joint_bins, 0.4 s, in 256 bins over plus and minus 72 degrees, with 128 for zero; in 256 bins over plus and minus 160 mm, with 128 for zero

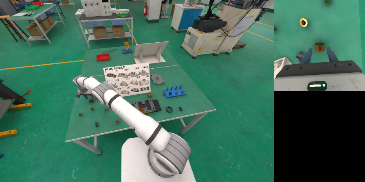R joints -46 76 40 0 64 55, 582 534 853, 0 0 -100, 17 99 0, 52. Torso joints 574. Base. Camera 1 144 1601, 64 -5 -76, -8 -100 0

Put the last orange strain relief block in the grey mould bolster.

128 130 126 128 128 128 120 128 128 128 128
